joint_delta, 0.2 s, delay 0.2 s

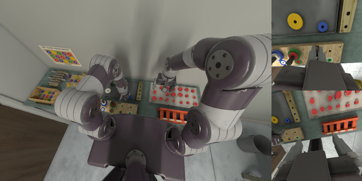R joints -16 11 5 128 0 37 16, 345 -106 319, 0 0 -100, 0 -100 0, 94. L joints -7 8 76 84 1 12 -9, 333 154 100, 0 0 -100, -26 -97 0, 9. Torso joints 838. Base. Camera 6 11 875, 47 7 -88, 16 -99 0

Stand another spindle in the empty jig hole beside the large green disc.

R500500500500499500501500 L541458534564488447471491 B500500500
